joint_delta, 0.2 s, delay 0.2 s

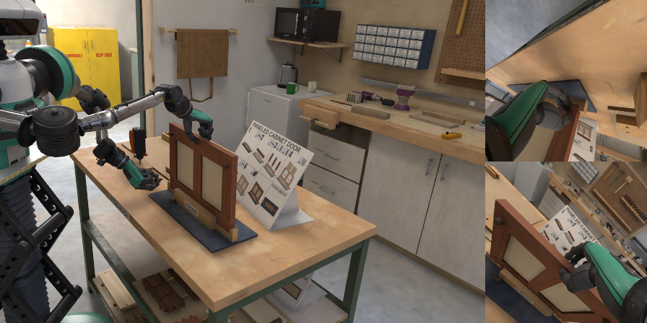R joints 81 4 -74 68 70 -56 5, 549 173 280, 8 11 -99, 54 83 14, 12, tips 21 44 119, 23 73 125, 3 69 124, -10 40 66, -21 39 60. L joints 6 63 -54 132 -13 -75 -38, 361 284 76, 67 70 -24, -29 55 78, 7, tips 15 -36 124, 23 -60 125, 6 -57 125, -10 -43 56, -22 -42 51. Torso joints 378. Base. Camera 829 -1026 700, -10 93 -37, 99 13 6

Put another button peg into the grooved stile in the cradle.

R500500500500500499501488t501527483i499477493m502482492r500500500l499500499 L484416454411266517576493t501492498i499506498m500503499r500501500l501501500 B500500500
